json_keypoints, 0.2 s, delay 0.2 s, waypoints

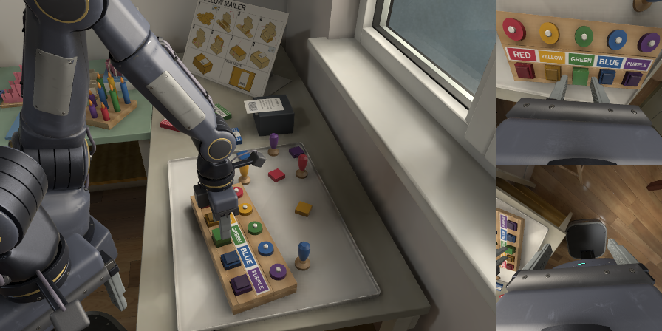R 373 56 251, 0 0 -100, 0 -100 0, 110. L 276 399 81, 0 0 -100, 87 -49 0, 44. Base. Camera 680 20 688, -50 59 -63, 77 64 -2
{"right": {"points": [373.6, 56.3, 371.3, 373.3, 121.1, 251.2, 373.3, -8.9, 251.4]}, "left": {"points": [276.0, 398.5, 201.0, 304.0, 382.9, 81.0, 248.3, 414.6, 81.0]}, "base": [0.0, 0.0, 0.000]}

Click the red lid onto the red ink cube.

{"right": {"points": [373.4, 56.0, 371.0, 373.2, 120.9, 250.9, 373.2, -9.1, 251.0]}, "left": {"points": [262.4, 477.8, 231.0, 290.3, 462.6, 110.9, 234.3, 493.8, 111.0]}, "base": [0.4, 0.2, -0.001]}
